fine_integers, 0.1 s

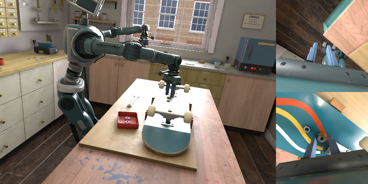R 534 -347 92, -1 1 -100, -34 94 1, 33. L 519 329 233, -1 0 -100, 5 -100 0, 26. Base. Camera 48 -1445 492, 24 91 -32, 97 -22 10
53432,-34733,9185,5496,-30891,-106,3309,51899,32895,23268,-31388,-742,89,2590,0,0,0

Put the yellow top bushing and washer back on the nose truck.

53431,-34733,7985,5491,-30897,-97,3309,51908,32888,23264,-31384,-741,80,2590,-1,-8,0
